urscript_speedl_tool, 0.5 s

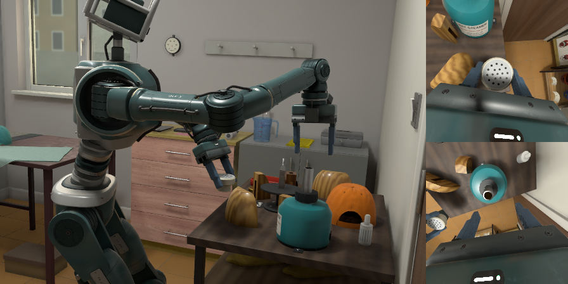R 281 214 1126, 6 100 -5, 91 -8 -41, 78. L 52 329 1182, 45 83 -34, -60 0 -80, 59. Base. Camera 1284, 1 18 98, 100 -5 0

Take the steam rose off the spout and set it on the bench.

speedl(in_tool([0.045, -0.027, 0.055, 0.13, 0.00, 0.10]), a=5) # right
rq_move(74) # right
speedl(in_tool([-0.122, 0.014, 0.140, -0.01, 0.00, 0.01]), a=5) # left
rq_move(140) # left
set_base([0.000, 0.000, 0.000])
